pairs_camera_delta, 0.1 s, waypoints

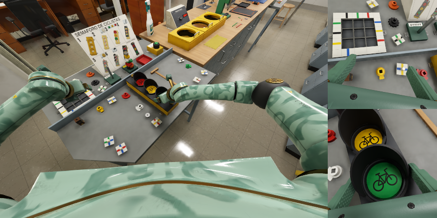R -7 -80 664, -39 -5 92, 80 -50 32, 99. L -412 -80 525, -32 -7 95, 87 -42 26, 99. Base. Camera 591, 0 -53 -85

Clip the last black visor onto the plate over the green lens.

R: position x=+0 y=-11 z=-17 rotation rx=-0.4 ry=-0.1 rz=+0.5 | L: position x=+0 y=+1 z=+0 rotation rx=+0.0 ry=-0.4 rz=-0.4 | base forward=+0 left=+0 turn_left=+0.0
